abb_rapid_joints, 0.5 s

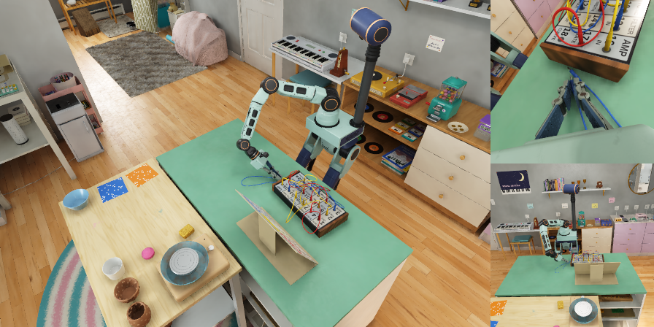R joints 39 68 40 87 -6 67 -130, 450 44 22, -41 59 -70, 82 57 0, 8. Torso joints 345. Base. Camera 1296 1012 1342, -40 -61 -68, -81 59 -6
MoveAbsJ [39.1,68.3,39.6,87.4,-6.2,66.9,-130.1], vmax, fine, tool0;
g_MoveTo 7.8;
Set_torso [345.4];
Set_base [0.0,0.0,0.0];

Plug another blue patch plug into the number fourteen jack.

MoveAbsJ [40.9,62.3,41.0,91.8,-5.2,65.9,-128.1], vmax, fine, tool0;
g_MoveTo 0.0;
Set_base [0.0,0.1,0.0];
